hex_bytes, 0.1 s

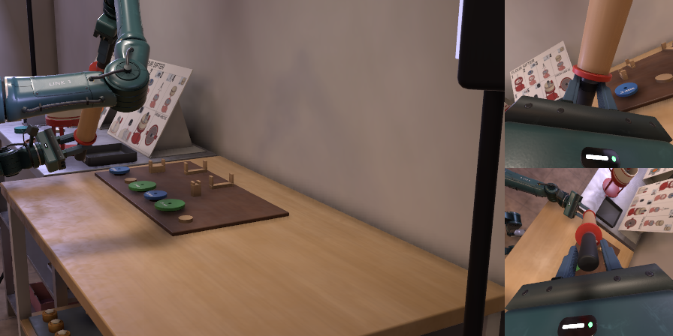R -349 150 1696, -33 78 53, 30 -44 85, 42. L -457 407 1875, 87 -19 46, 47 62 -63, 30. Base. Camera 508, 0 25 97, 100 0 0

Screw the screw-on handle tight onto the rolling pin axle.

8008008007FF7FD5709EA800800800800800800D67800800800
